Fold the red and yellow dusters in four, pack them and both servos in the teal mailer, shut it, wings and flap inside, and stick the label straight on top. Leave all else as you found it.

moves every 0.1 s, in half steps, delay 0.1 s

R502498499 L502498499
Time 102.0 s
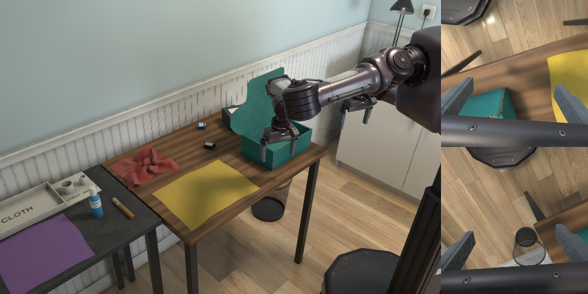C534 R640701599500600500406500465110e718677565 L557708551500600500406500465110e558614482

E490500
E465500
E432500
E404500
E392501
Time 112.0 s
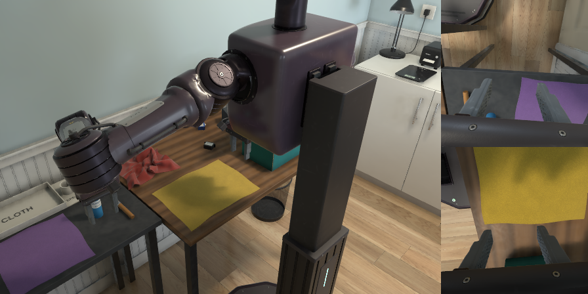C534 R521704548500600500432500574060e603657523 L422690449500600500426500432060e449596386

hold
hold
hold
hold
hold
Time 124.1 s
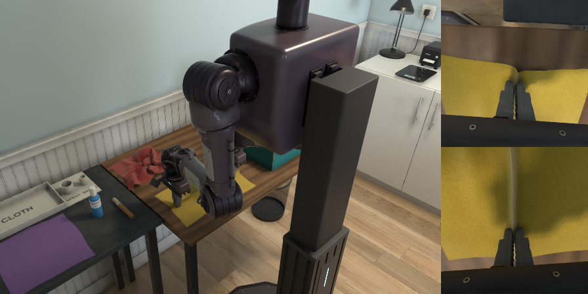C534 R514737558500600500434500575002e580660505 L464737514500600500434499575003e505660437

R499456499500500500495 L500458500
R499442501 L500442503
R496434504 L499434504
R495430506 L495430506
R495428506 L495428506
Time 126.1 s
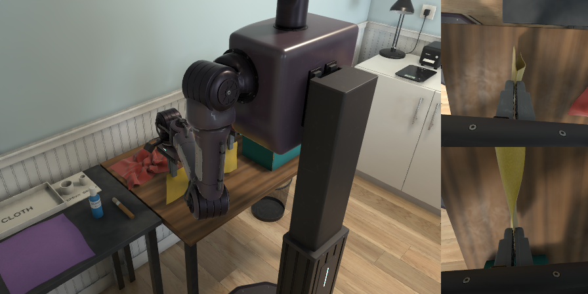C534 R511705560500600500434500575002e590659526 L462705517500600500434500575003e497660434

hold
hold
hold
hold
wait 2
R518524481 L516524482
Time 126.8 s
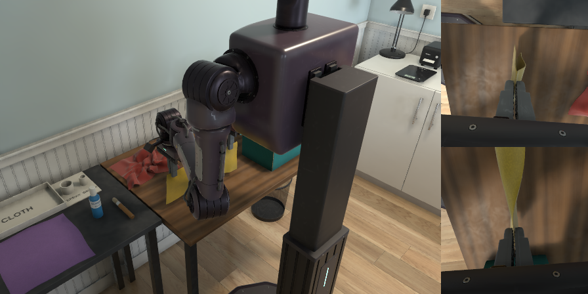C534 R511705560500600500434500575002e590659526 L462705517500600500434500575003e497660434

R531550463 L531550463
R538558456 L539558454
R538556456 L538556456
R536556457 L536556457
R535558459 L535558459
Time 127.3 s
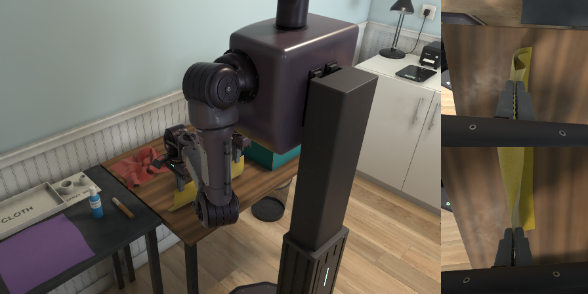C534 R519717552500600500434500575002e596659514 L470717508500600500434500575003e504659425

R535558459 L535558459
R535554459 L535554459
R534546460e513484441 L535544462
R532534462 L532534465
R531524466 L531526466
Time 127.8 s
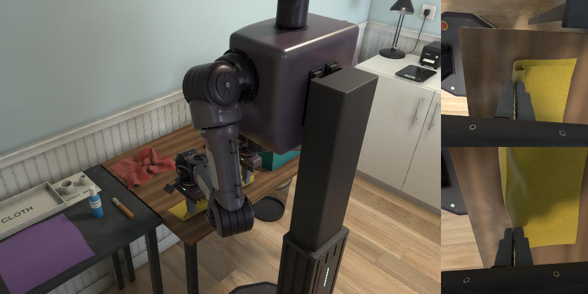C534 R528732541500600500434500575002e599656496 L479732497500600500434500575003e512656416

R527518471500500500538 L528518469500500500537
R518508481 L517508478
R509502490 L509502490
R507500493 L505500494e510498501
R505498494 L505498494e511498500
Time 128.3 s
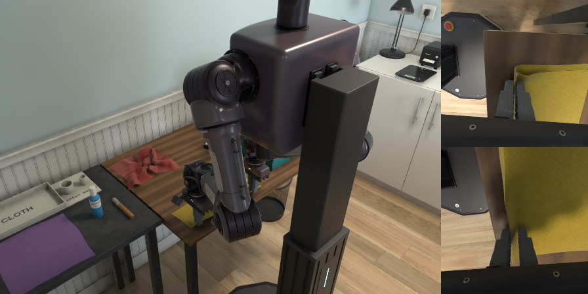C534 R534736534500600500434500575017e602652488 L485736491500600500434500575003e515653411

R505498494 L505498494e504496496
R507496493 L505494494
R505478494 L505478494
R503460497 L504462496
R501454499 L503454497
